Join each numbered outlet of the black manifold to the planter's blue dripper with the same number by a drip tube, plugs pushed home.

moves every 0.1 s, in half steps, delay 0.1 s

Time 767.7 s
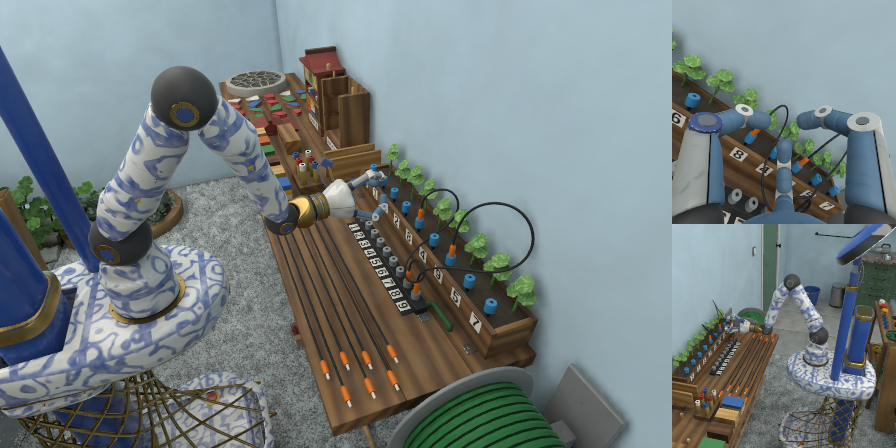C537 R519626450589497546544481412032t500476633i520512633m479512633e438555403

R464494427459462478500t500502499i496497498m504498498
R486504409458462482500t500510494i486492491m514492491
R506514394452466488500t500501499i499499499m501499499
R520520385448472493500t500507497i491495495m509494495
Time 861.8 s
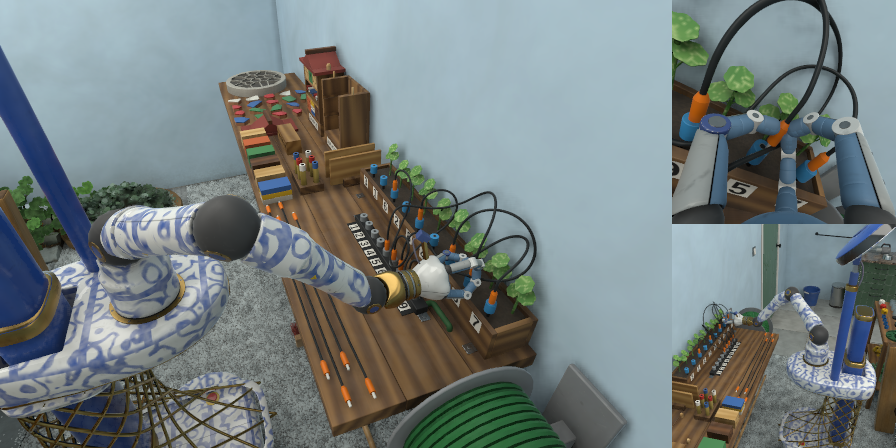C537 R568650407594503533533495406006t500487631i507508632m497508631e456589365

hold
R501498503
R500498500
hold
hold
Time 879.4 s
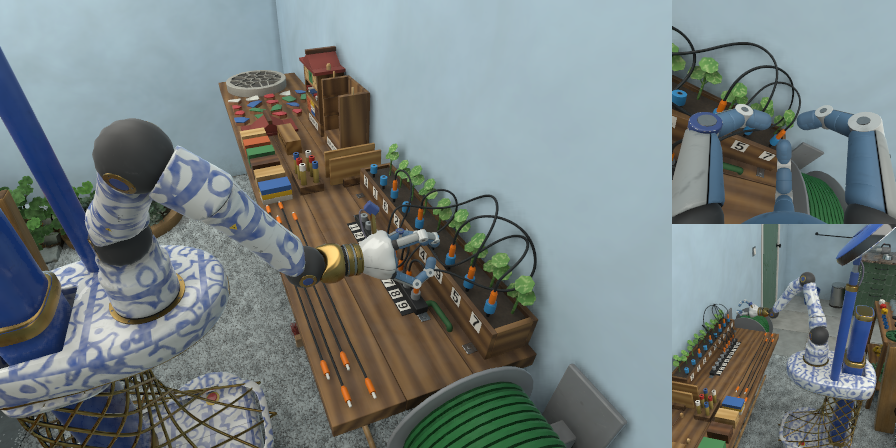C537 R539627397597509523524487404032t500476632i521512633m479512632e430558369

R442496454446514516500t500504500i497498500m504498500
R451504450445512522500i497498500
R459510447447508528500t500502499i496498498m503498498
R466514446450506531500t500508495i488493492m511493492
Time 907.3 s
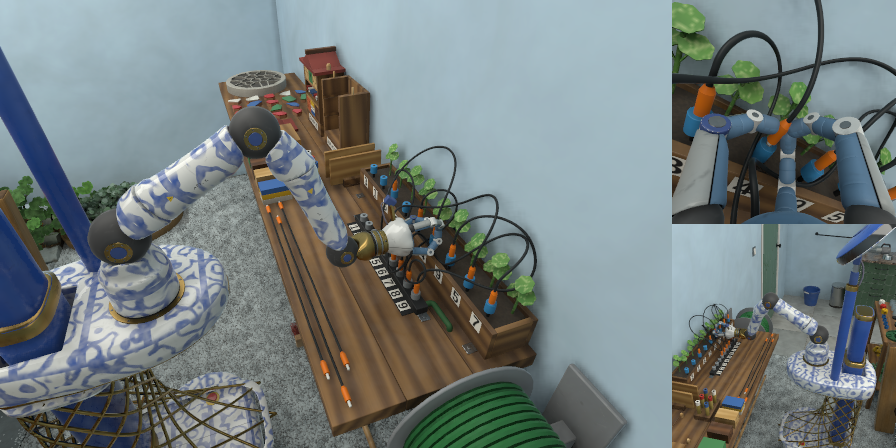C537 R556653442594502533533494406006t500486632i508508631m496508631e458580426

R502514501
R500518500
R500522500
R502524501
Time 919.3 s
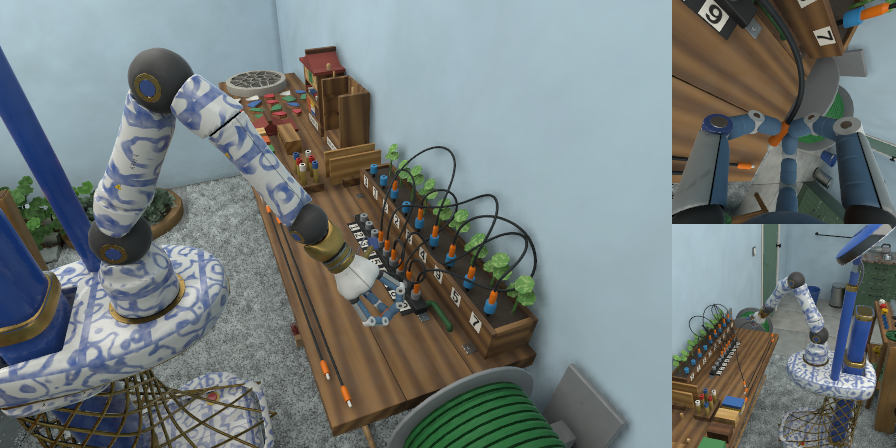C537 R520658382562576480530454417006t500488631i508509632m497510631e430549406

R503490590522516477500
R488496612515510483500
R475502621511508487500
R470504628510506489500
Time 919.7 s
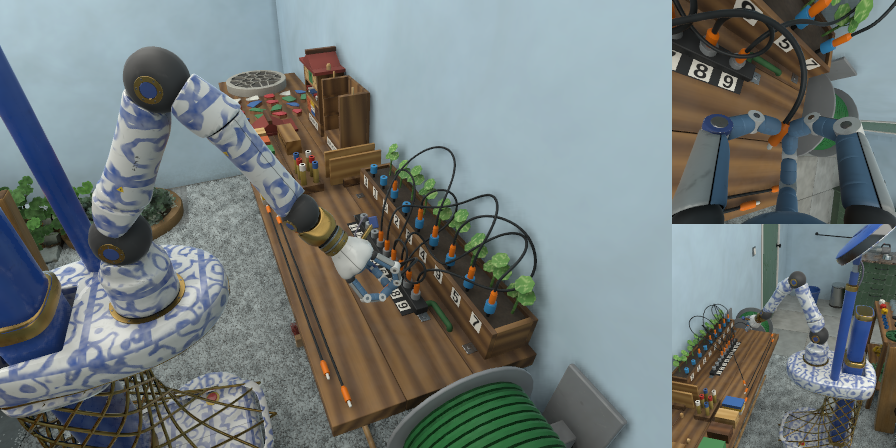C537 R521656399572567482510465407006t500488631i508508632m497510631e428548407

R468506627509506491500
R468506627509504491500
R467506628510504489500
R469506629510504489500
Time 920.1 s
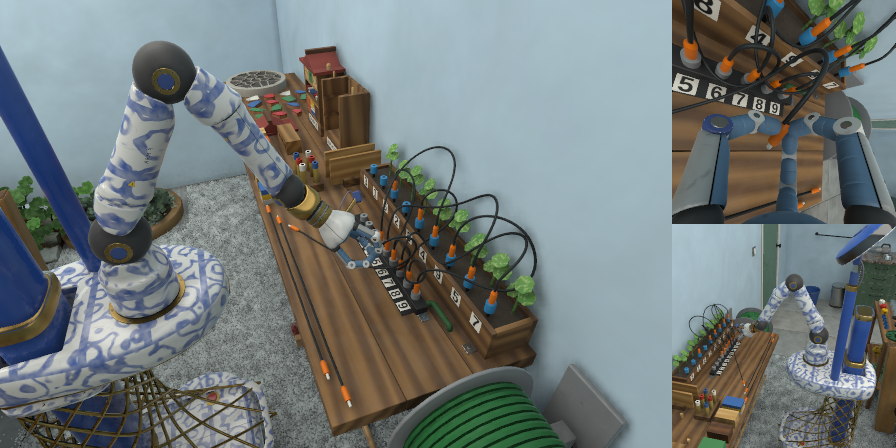C537 R514657425576563483503470405007t500488631i508508632m497510631e427549418

R473508625510504489500
R485512610513504486500
R497516594517502479500
R510518571521500466500e541548549
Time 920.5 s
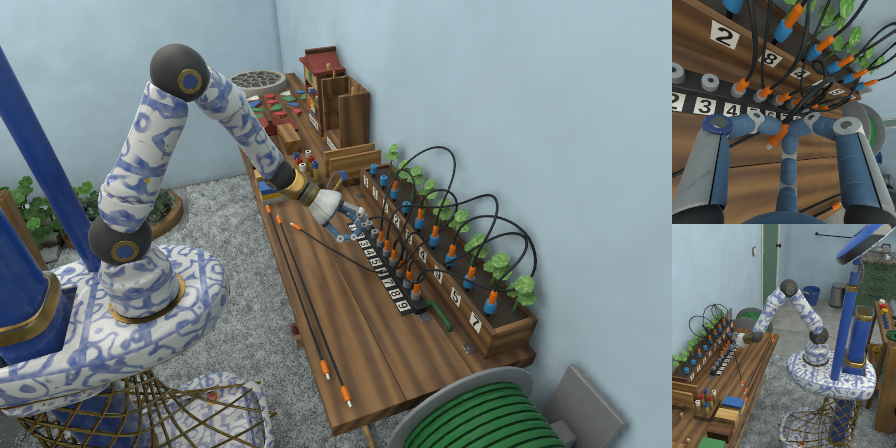C537 R509659451581557485497478403007t500488631i508508632m497510631e429554430

R517520552524496454500t500519486i478484477m517483478
R525522541522488449500t500521484i476482473m519481474
R528522538516482448500t500523481i474481469m521480470
R531524533508480451500t500524480i473481467m522480468
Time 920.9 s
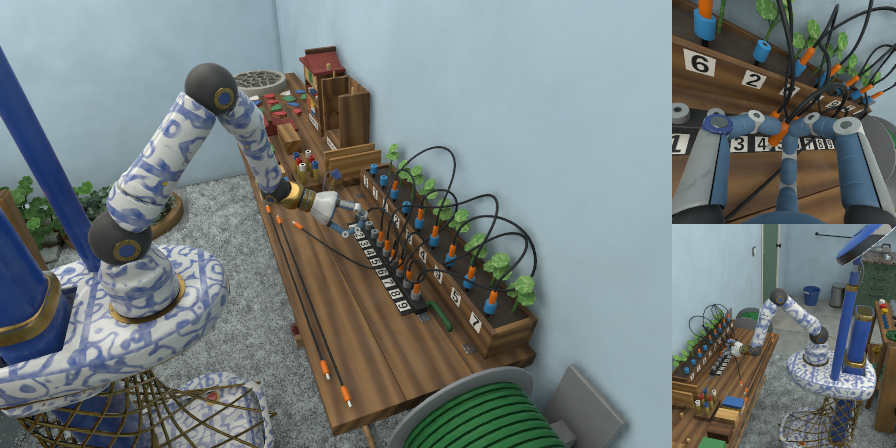C537 R513662464594533494496494400006t500488631i508508632m497510631e439566441

R533524525503480457500
R531520519500486473500
R525514512
R513506504t500523482i475481470m521480471
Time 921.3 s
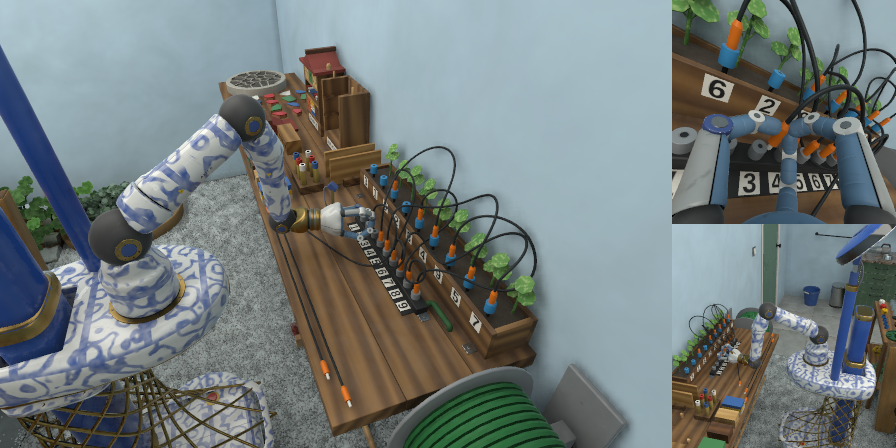C537 R519666471600505507507498400006t500488631i508509632m497510631e447584450

R504502500t500520486i478483476m518482477
Rt500518488i480484479m516483480
R500500500
Rt500518487
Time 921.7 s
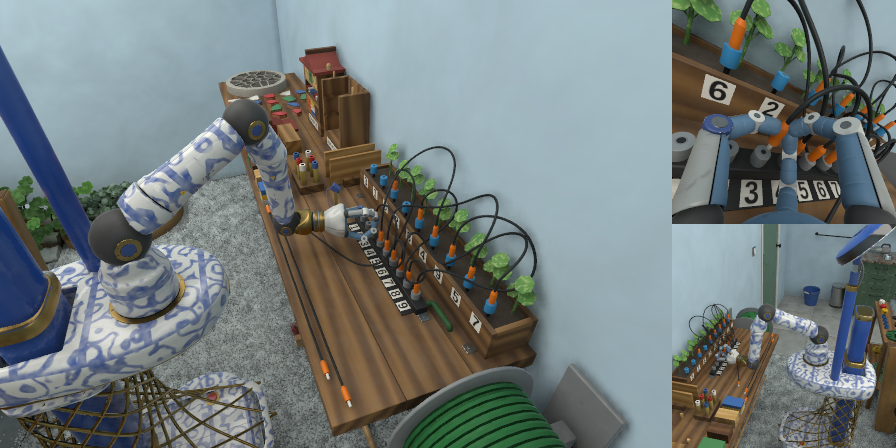C537 R521667472600505507508498400006t500488631i508509632m497510631e448585451

hold
hold
hold
hold
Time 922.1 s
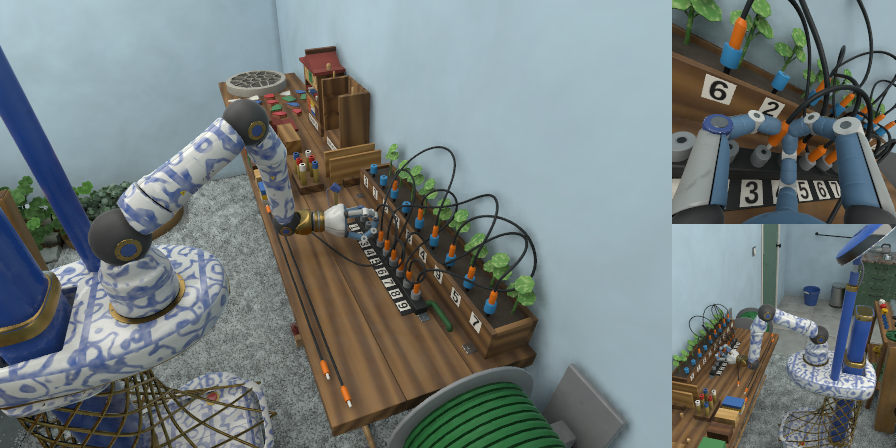C537 R521667472600505508508498400006t500488631i508508632m497510631e448585451

hold
hold
hold
hold
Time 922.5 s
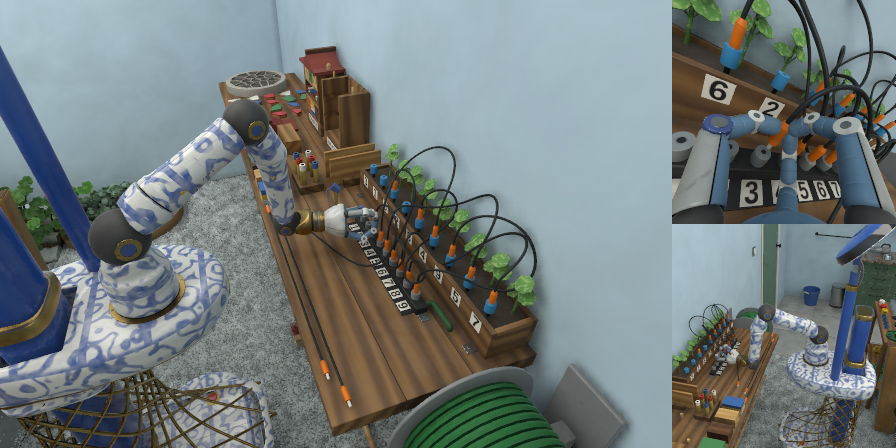C537 R521667472600505508508498400006t500488631i508508632m497510631e448585451

hold
R500504500503500499500
R500508500
R500512500505500498500
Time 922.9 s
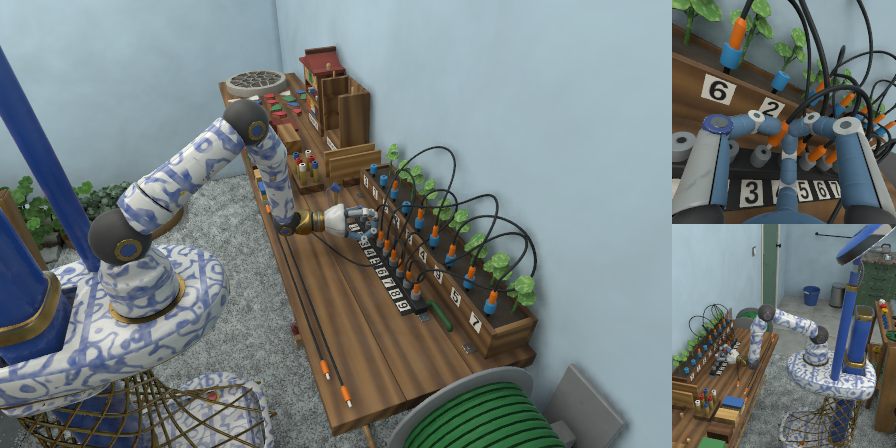C537 R521667472600504508508498400006t500488631i508508632m497510631e448586451

R500512500507500499500
R503510499
R505508498
R504508497
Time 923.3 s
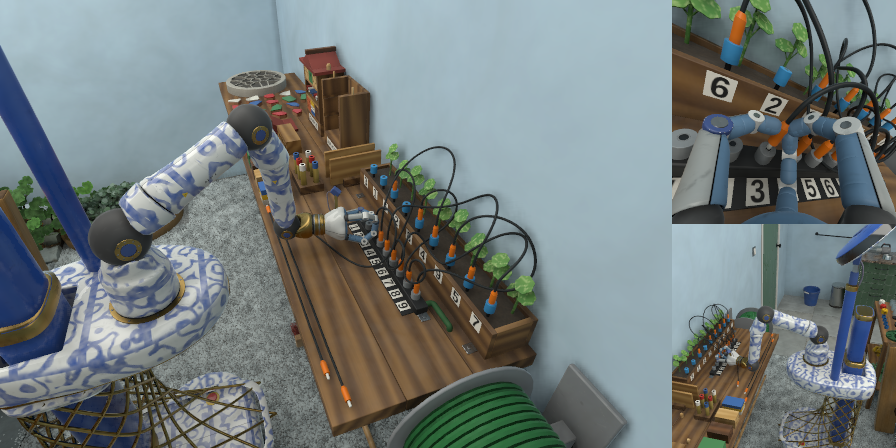C537 R521669472600503508508502400006t500488631i508508632m497510631e450588451

R501510498t500520486i478483476m517483477
R501510498t500522484i476482473m519481474
R500512500t500524481i474481468m521480470
Rt500524480i473481466m522480468
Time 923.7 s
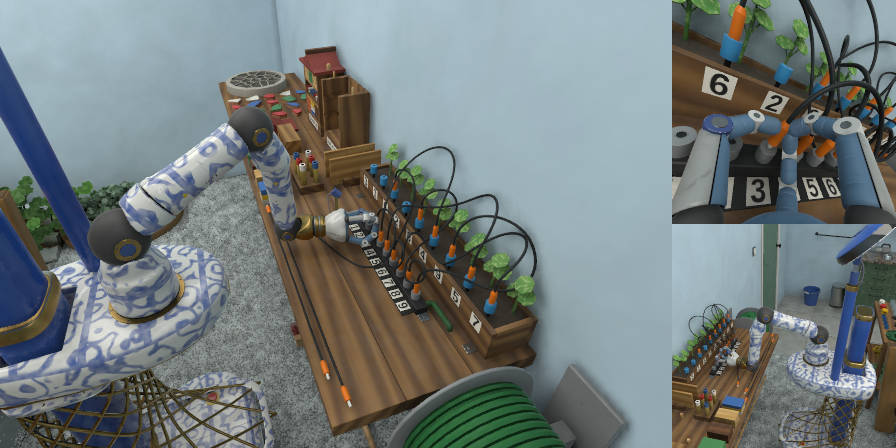C537 R522670472600503508508502400006t500488631i508509632m497510631e450590451

hold
R501500498
hold
hold
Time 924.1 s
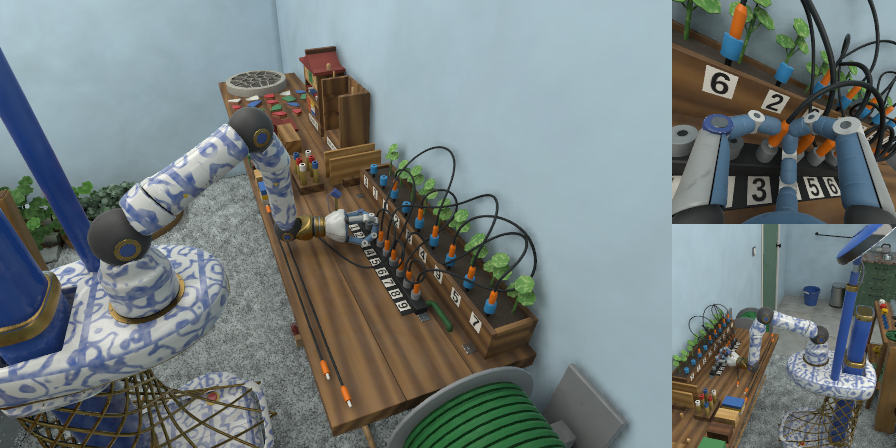C537 R521671472600504508508502400006t500488631i508508632m497509631e450590451

hold
hold
hold
R501506498
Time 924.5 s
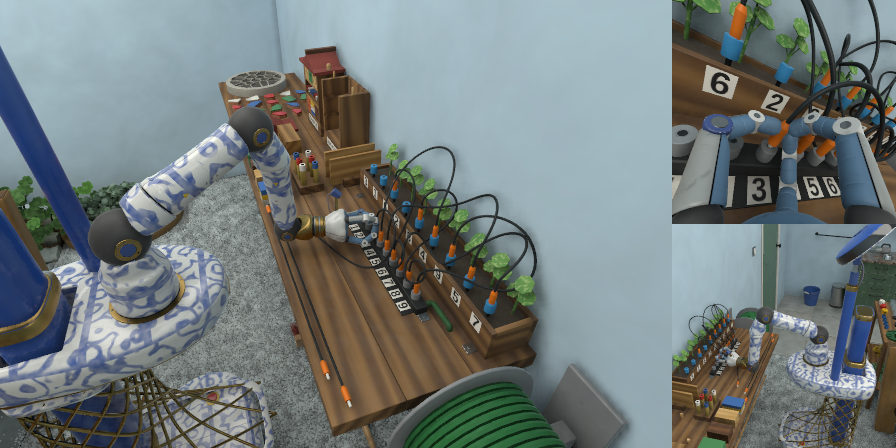C537 R521671472600504508508502400006t500488631i508508632m497509631e450590451

R501512498
R501516498
R499522497
R499524497
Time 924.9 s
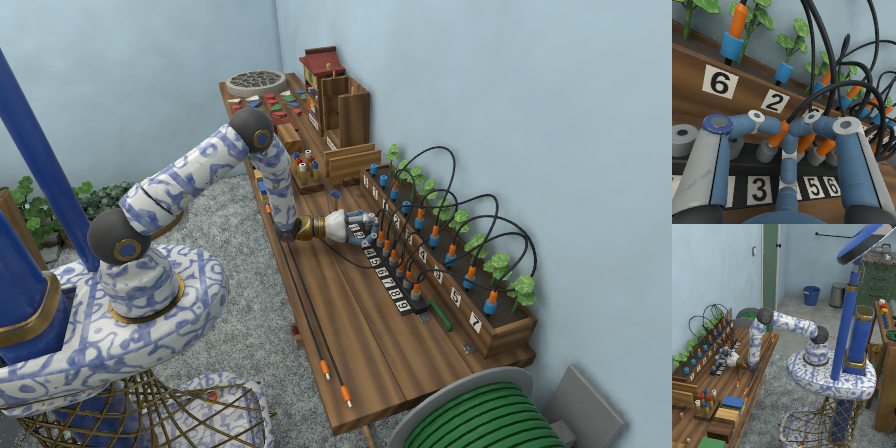C537 R521671472600503508508503400006t500488631i508508632m497509631e450591452

R501528498
R501532498
R501530498
R502528496
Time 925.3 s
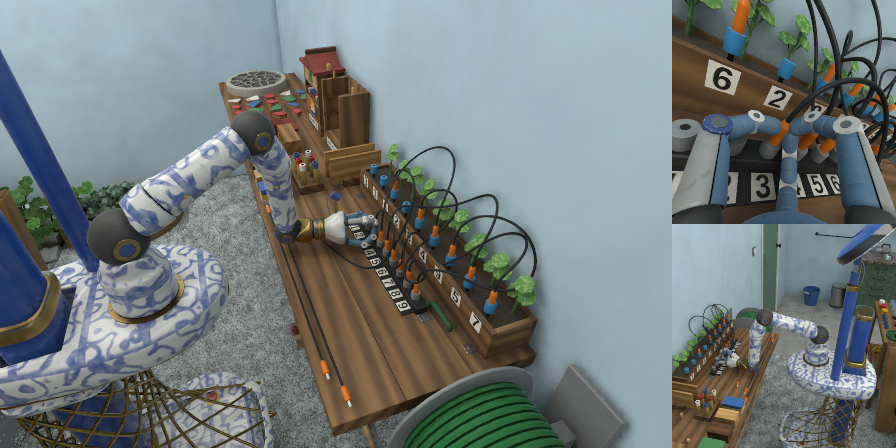C537 R521673472600502508508503400006t500488631i509508632m498509631e451592452

hold
hold
R502512496
R504500497
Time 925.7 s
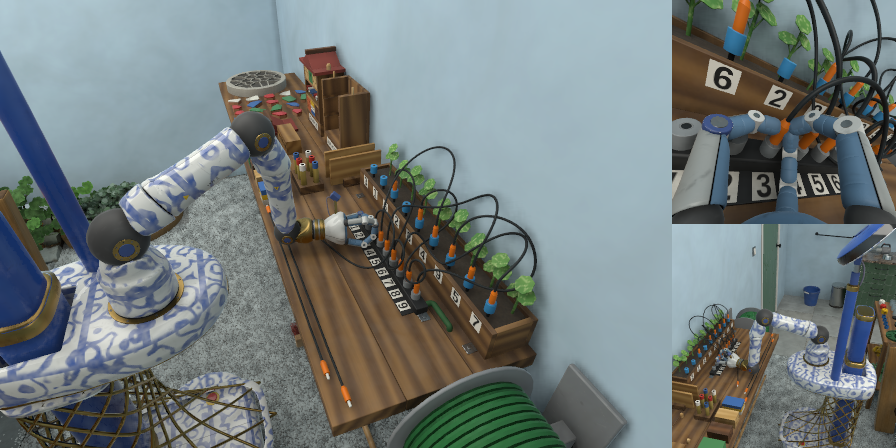C537 R521673472600502508508503400007t500488632i510508632m499509631e451593452

R504498497
R504498495
hold
hold
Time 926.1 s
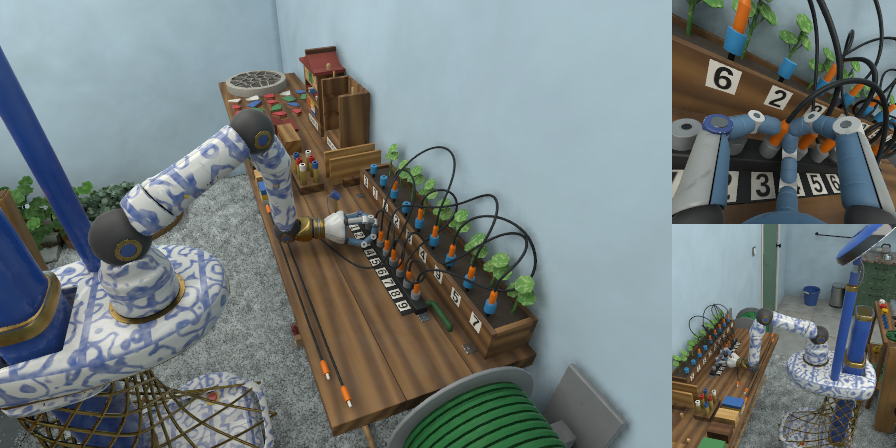C537 R521673472600504508508502400006t500488631i509508632m498509632e450591452

R504498497
R504496497
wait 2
R504498497t500522482i475482470m521483471
Rt500511491i486489485m510490486
Rt500498499i502498497m494500498
R504500497t500492501i509502500m487504501
Rt500492502i510502501m485504502
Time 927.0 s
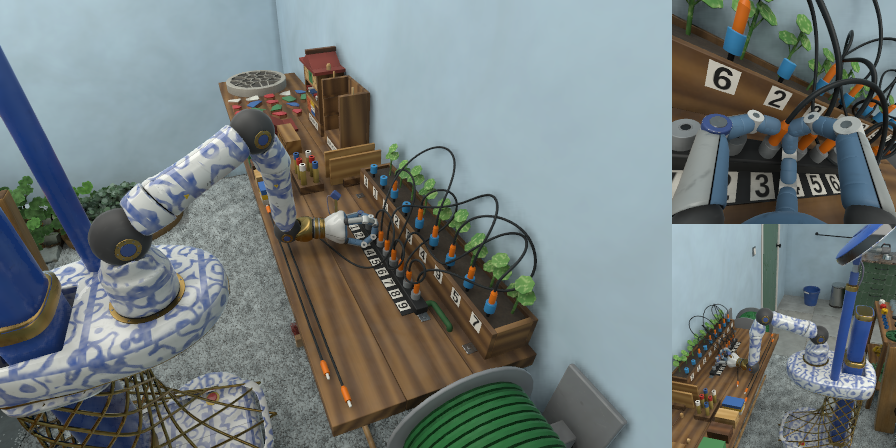C537 R521672472600504508508502400007t500487631i509508631m497509631e450591452

Rt500493502i510503502m485503503
Rt500497501i504501501m489501502
R498502499t500501500i501500501m490500503
R489502499i499500500m489500503
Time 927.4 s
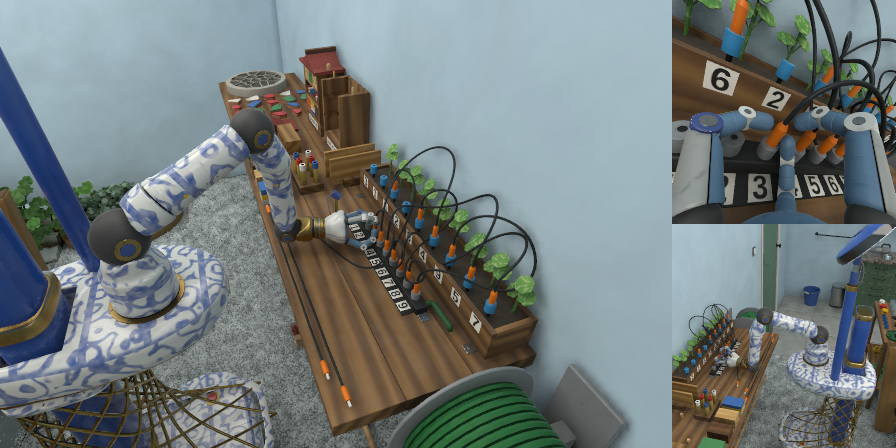C537 R521672471600503507507502400024t500478633i519510632m488512630e450591452

R477498498m489499504
R457494497i499500500m490498503
R445490498501502503500m497499502
R449490500509500518500m504500499
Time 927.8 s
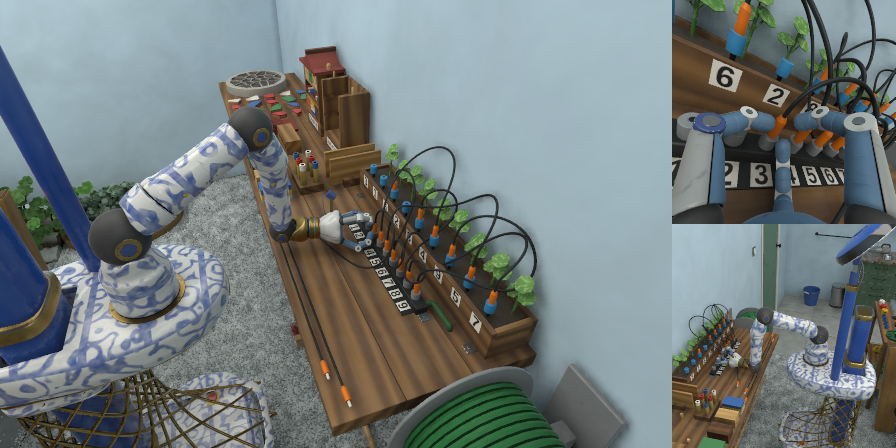C537 R516671471600504508508502400027t500480633i518510633m477510634e449589452

R460490501518500533500m506500499
R468490502524500543500
R469490505526498548500
R471486506526496552500
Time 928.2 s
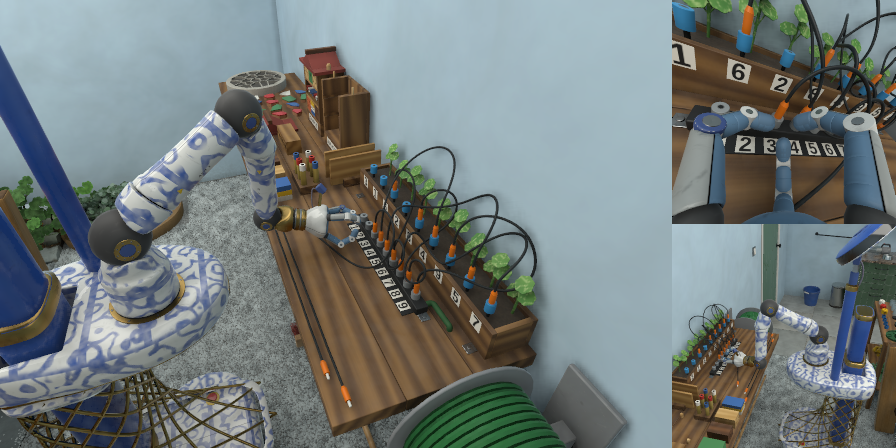C537 R507670471597523509506514401025t500480633i518510633m481510633e445577446

R470484508525496554500m501500500
R470480512521492554500
R468476516514488553500
R471468519506478552500
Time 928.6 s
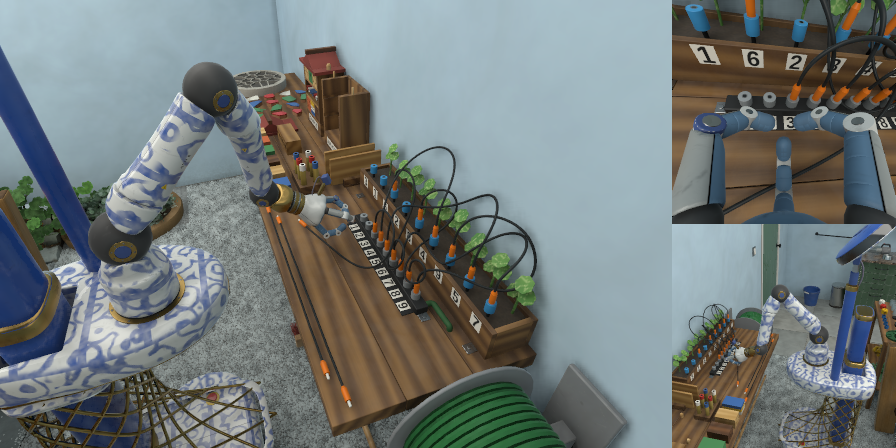C537 R500668473582554518500532405024t500480633i517510633m482510633e438560431

R474464527500470547500
R475468528493466537500
R478474527490462526500
R475476530486458520500
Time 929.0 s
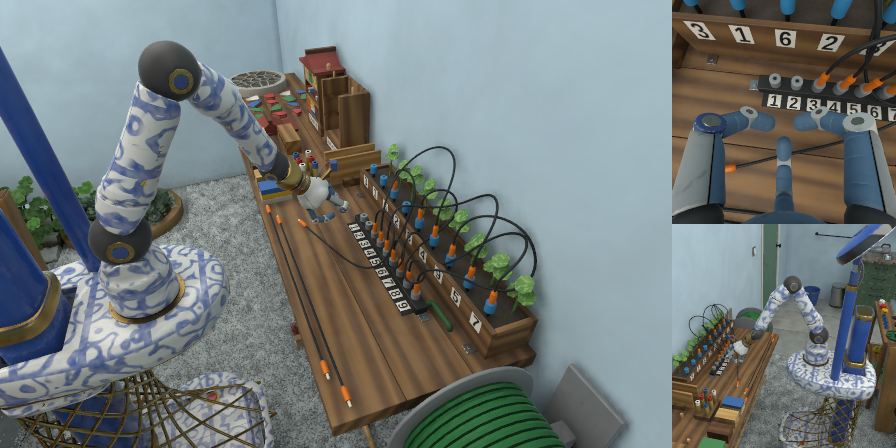C537 R493663478556577531507533406024t500480633i517510633m483510633e426549423

R467476533486454515500e439492557
R450476540486458515500e451496541
R433490539486474520500
R429500541491500523500
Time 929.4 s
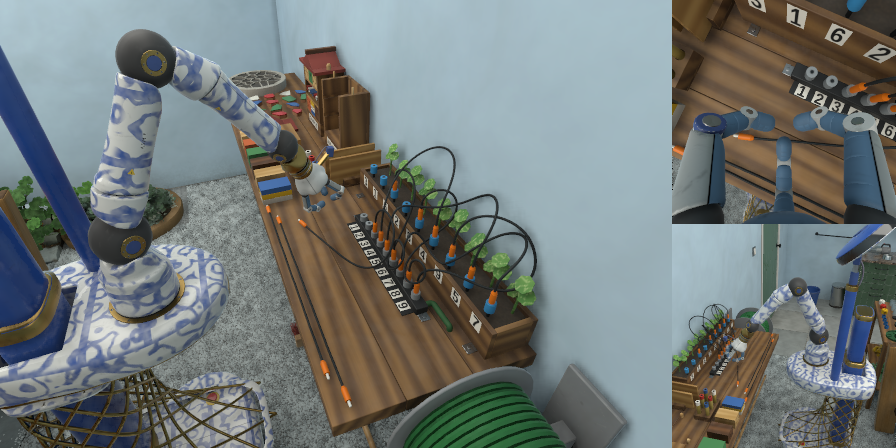C537 R485658485535586537532526409024t500480633i517510633m483510633e414547432

R442508534496526522500
R461512521500544522500
R473516516500552522500
R479518512499554521500
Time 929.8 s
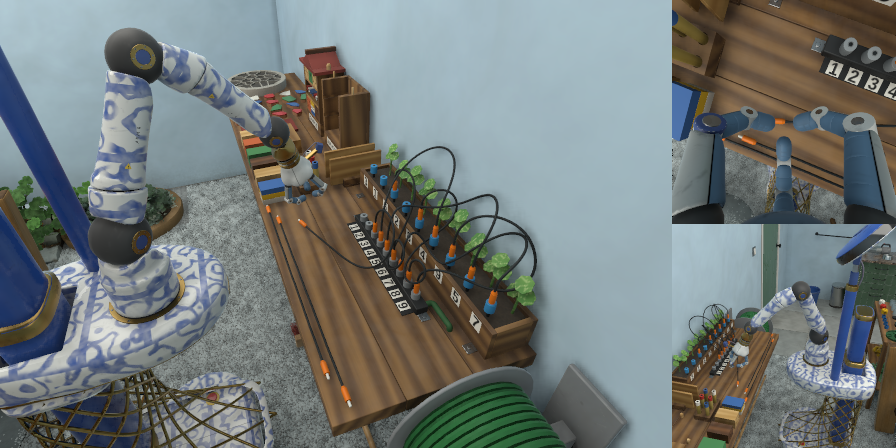C537 R473659492524592530515527405024t500480633i517510633m483510633e406548440

R482518509497552521500
R485516508497552521500
R488518506496552522500
R491520505493552523500
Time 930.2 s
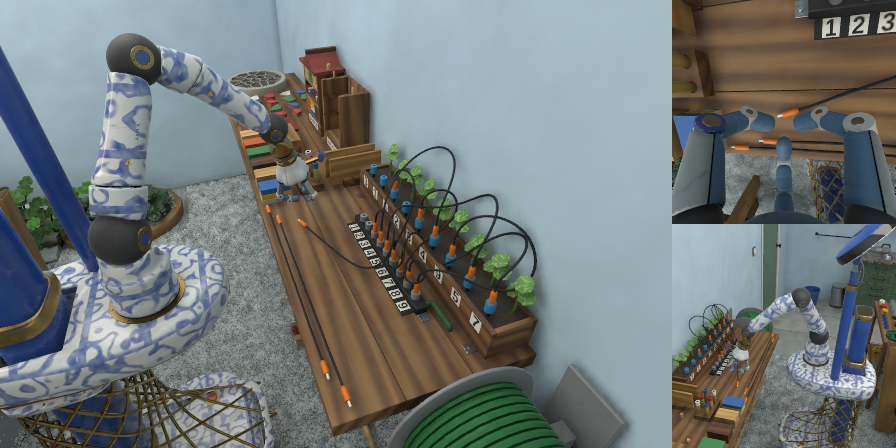C537 R468663493519596520474525407024t500480633i517510633m483510633e401553450

R494518504493550523500
R494518504492548521500
R496518505491548523500
R496520503492544521500
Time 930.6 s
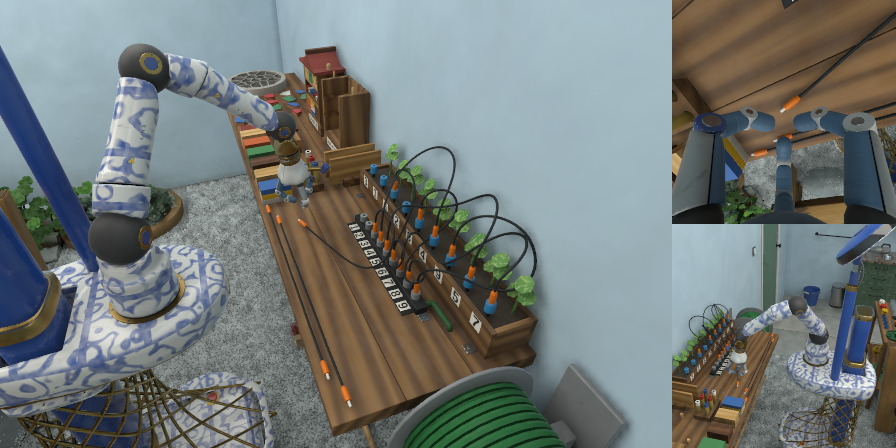C537 R466667494509599510438513422024t500480633i517510633m483510633e401559459

R497528501494536517500
R498532499497524512500
R500534500
R500526500
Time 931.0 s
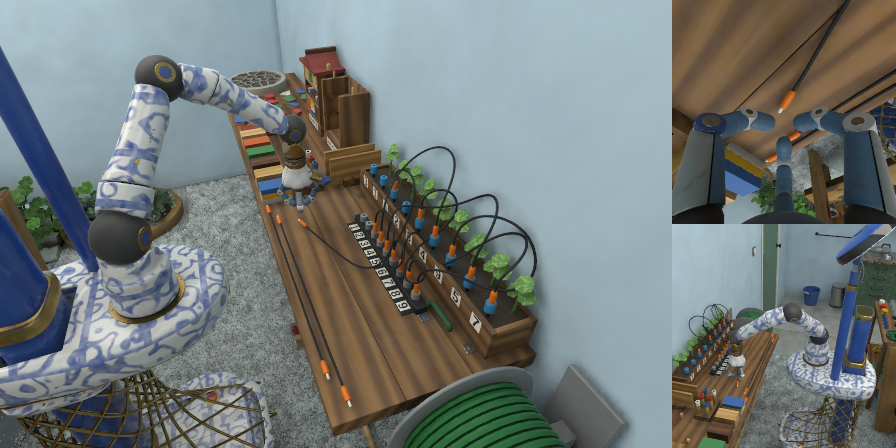C537 R466673494498600504419501441024t500480633i517510633m483510633e404566465

R500512500
R500502500500500500500
hold
hold
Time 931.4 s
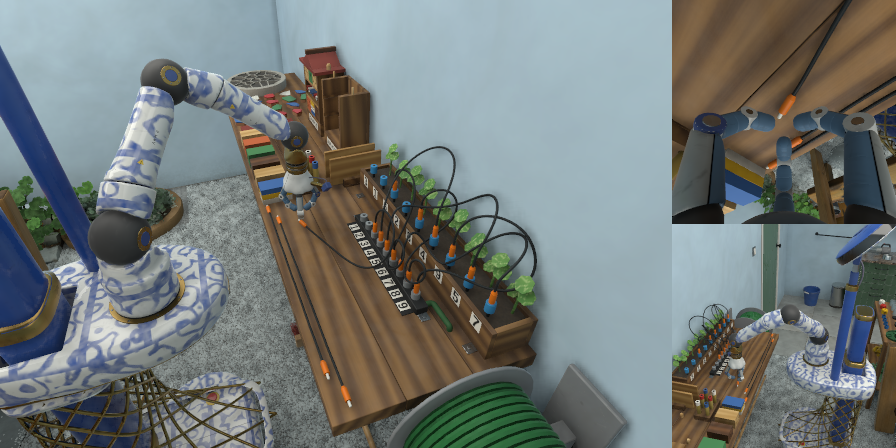C537 R466676494498600504419500442024t500480633i517510633m483510633e405568466

R502516492499498502500
R502532486497496505500
R504544487
R503544490498498504500
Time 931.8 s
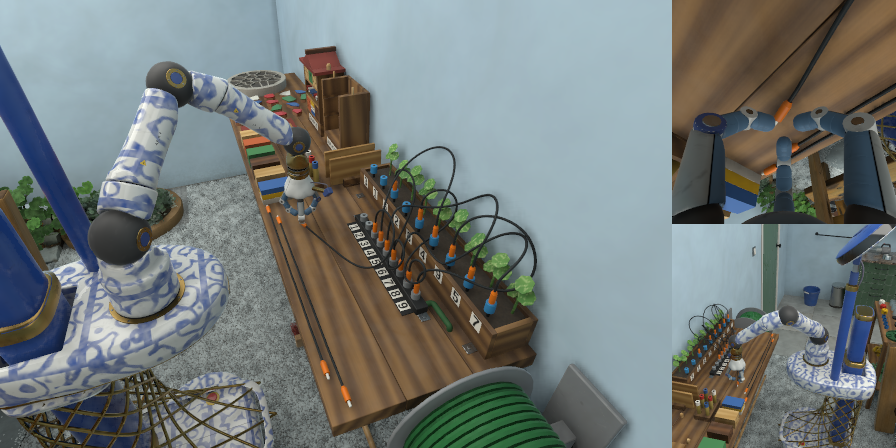C537 R466681493495600503420498441024t500480633i517510633m483510633e407570467

R501538494
R501526498
R500512500
R498504499
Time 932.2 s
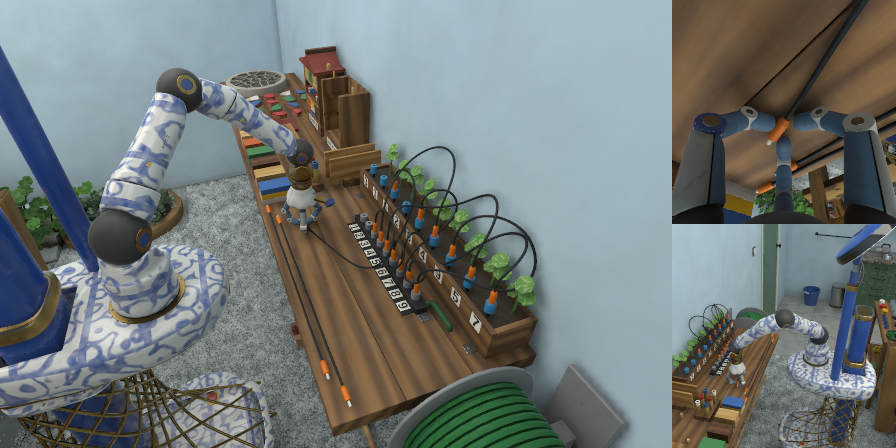C537 R466688492494600502420496440024t500480633i517510633m483510633e410574469

hold
hold
hold
hold
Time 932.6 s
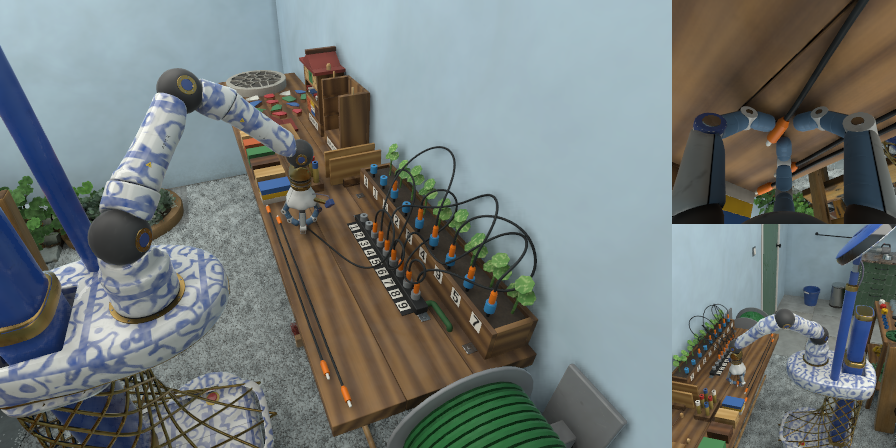C537 R466688492494600502420496440024t500480633i517510633m483510633e410574469

hold
R500500500
R500502500
hold
R500502500t500505500i496498500m505497500
hold
Ri496498500
Rt500498500i496498500m500500499
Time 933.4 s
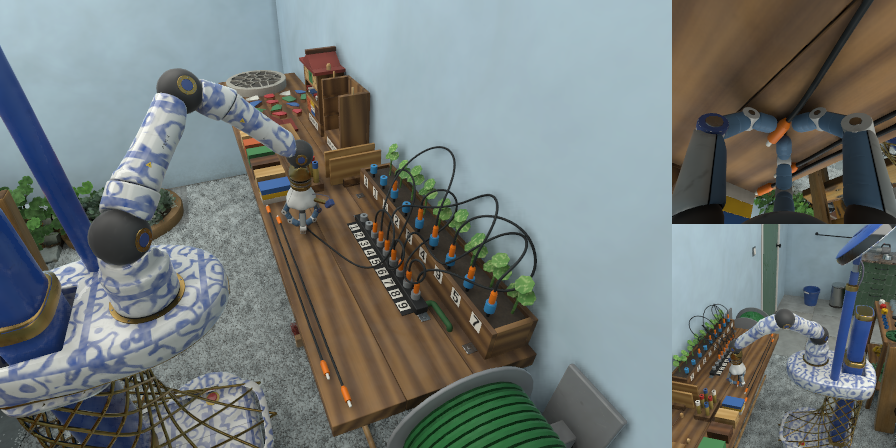C537 R466688492494600502420497440018t500484632i515509632m485509633e410574469

Rt500501499i498498499m503498498
Rt500504498i495497497m506496496
Rt500506497i494496495m508495495
R500502500
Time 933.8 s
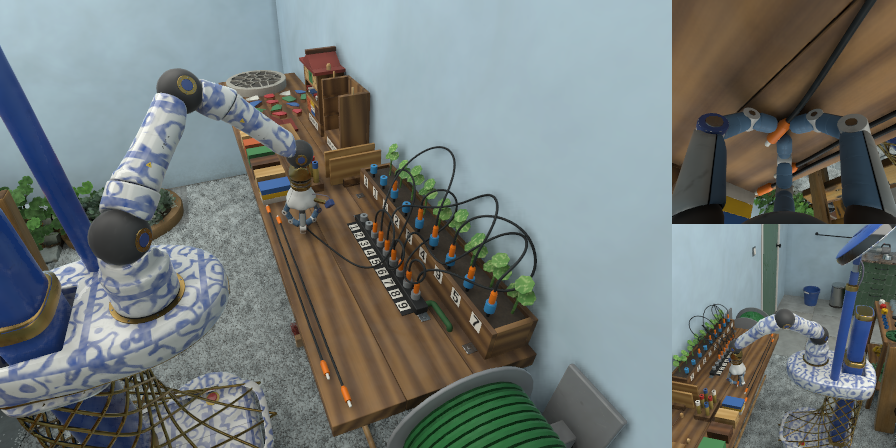C537 R466688492494600502420497440015t500483632i513508632m487508632e410574469

R500502500
Ri496496497m504496497
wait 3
R500502500
hold
hold
R500488500t500511494i489492491m511491491
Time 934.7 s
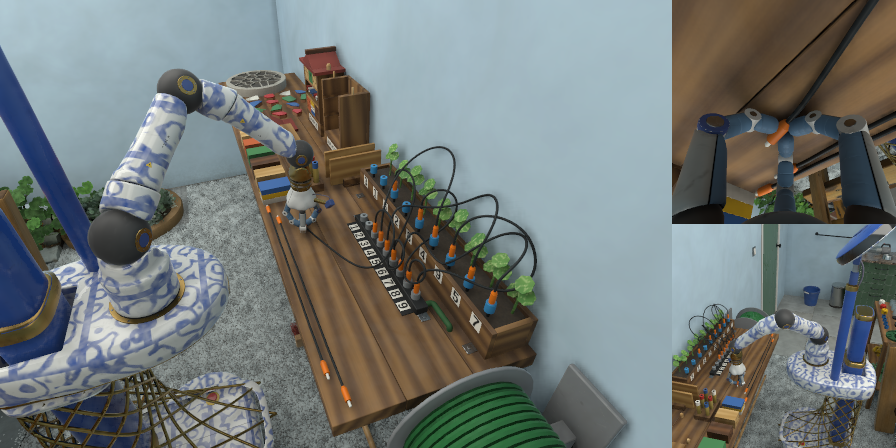C537 R466688492494600502420497440011t500484632i511508630m491508630e411574470

R502470501500498500500t500519487i480487481m520486480
R504446500502490501500t500524481i475484472m524483471
R504428500503478499500t500523483i477484475m521483475
R509408500504468497500t500519487i480486481m517485481
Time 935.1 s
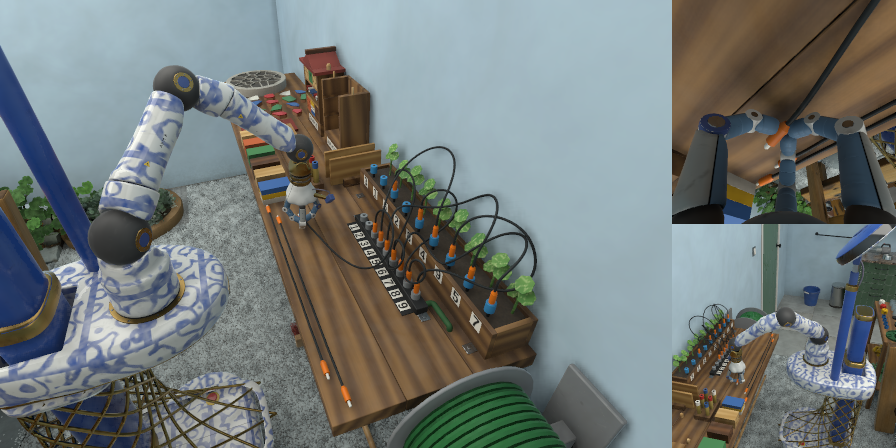C537 R466683492494600502422497438007t500486631i508508630m496508629e410571467

R510394503504462495500t500518488i481486482m516485482
R517382506503456495500t500520485i478484477m518483477
R524376509502454492500t500523483i476483473m521482473
R536378517502454487500t500524481i475482471m522481471
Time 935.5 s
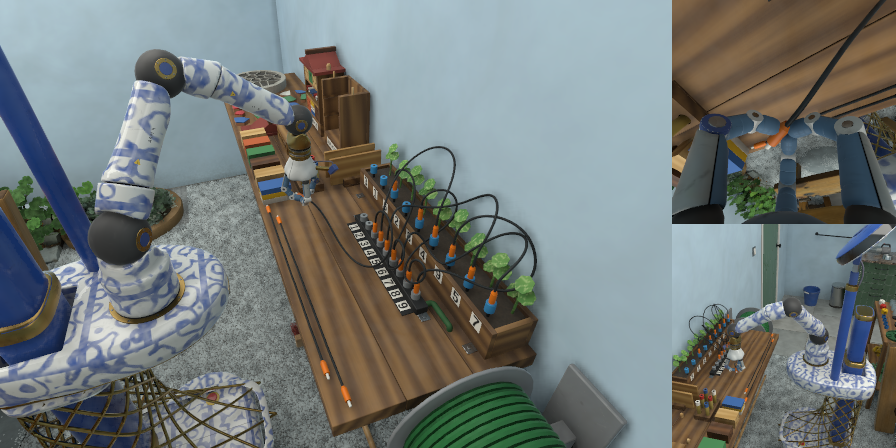C537 R469661493496600504441501419007t500487631i508508630m496508630e407561459

R545382526504454482500
R555390533506454478500i474482470
R564396537509454473500
R569400542510456469500
